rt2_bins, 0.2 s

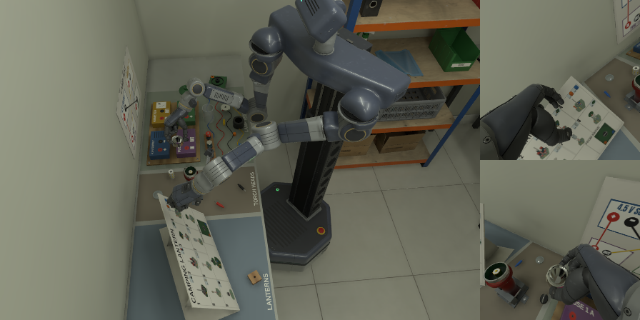R 449 -337 198, 22 43 -87, 90 -44 1, 28, tips 14 17 124, 14 75 125, 6 45 63, -10 43 56, -22 42 51. L 615 -6 298, 0 0 -100, -79 61 0, 50, tips 15 -14 124, 24 -79 125, 6 -80 126, -10 -40 66, -21 -39 59. Base. Camera 871 578 1379, -38 -45 -81, -77 64 0

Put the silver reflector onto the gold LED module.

0 142 161 135 129 127 156 222 128 128 128 128 128 128 128 128 128 128 128 128 128 128 128 128 128 128 128 128 128 121 128 128 128 128 128 128 128 128 128 128 128 128 128 128 128 128 128 128
